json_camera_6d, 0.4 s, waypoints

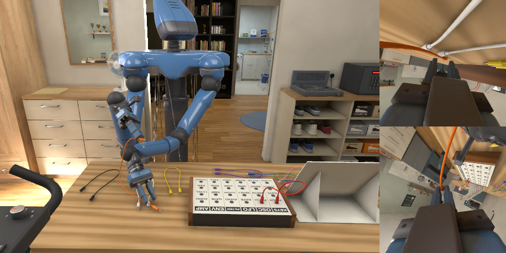R -205 38 991, 55 70 -46, 37 28 88, 10. L -166 296 1015, 47 80 -38, 79 -19 59, 28. Base. Camera 1469, 1 -94 -35
{"right": {"position": [-0.205, 0.038, 0.991], "rotation": [-0.749, 0.654, 0.105, 0.372, 0.284, 0.884], "gripper": 0.010}, "left": {"position": [-0.166, 0.296, 1.015], "rotation": [-0.394, 0.574, 0.718, 0.788, -0.190, 0.585], "gripper": 0.028}, "base": [0.000, 0.000, 0.000]}

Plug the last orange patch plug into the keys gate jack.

{"right": {"position": [-0.204, 0.037, 0.991], "rotation": [-0.749, 0.654, 0.105, 0.371, 0.284, 0.884], "gripper": 0.000}, "left": {"position": [-0.149, 0.311, 1.002], "rotation": [-0.517, 0.575, 0.634, 0.611, -0.271, 0.744], "gripper": 0.028}, "base": [0.000, 0.000, 0.000]}
